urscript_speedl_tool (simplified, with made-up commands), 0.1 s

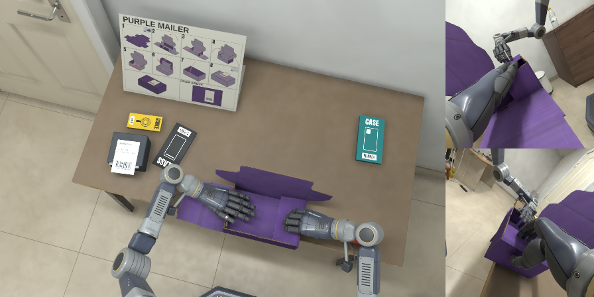R 219 1423 202, -39 92 10, -89 -40 22, 50, tips 15 15 124, 21 79 126, 4 80 126, -12 79 121, -28 80 109. L 7 1489 263, 45 84 -30, -81 53 25, 28, tips 50 -105 75, 26 -143 97, 5 -153 102, -18 -145 98, -40 -124 84. Base. Camera 2279, -1 95 32, 100 1 0

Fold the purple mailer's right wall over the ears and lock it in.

right: speedl(in_tool([0.004, -0.026, 0.074, 0.44, -0.03, -0.02]), a=5)
right: rq_move(138)
right: set_thumb([0.000, 0.040, -0.010])
right: set_index([0.000, -0.030, -0.010])
right: set_middle([0.000, -0.022, -0.010])
right: set_ring([0.000, -0.012, 0.000])
right: set_little([0.000, -0.017, 0.000])
left: speedl(in_tool([0.000, 0.000, 0.000, 0.00, 0.00, 0.00]), a=5)
left: rq_move(175)
left: set_thumb([0.000, 0.000, 0.000])
left: set_index([0.000, 0.000, 0.000])
left: set_middle([0.000, 0.000, 0.000])
left: set_ring([0.000, 0.000, 0.000])
left: set_little([0.000, 0.000, 0.000])
set_base([0.000, 0.000, 0.00])
